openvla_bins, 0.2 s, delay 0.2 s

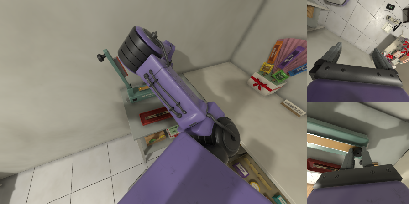R 67 -140 736, 0 61 79, 67 -58 46, 25. L -573 227 178, 0 61 79, -71 56 -43, 94. Head -45 52. Camera 581, 0 -61 -79

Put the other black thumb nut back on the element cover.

131 121 116 128 113 109 124 128 128 128 128 128 128 255 128 128
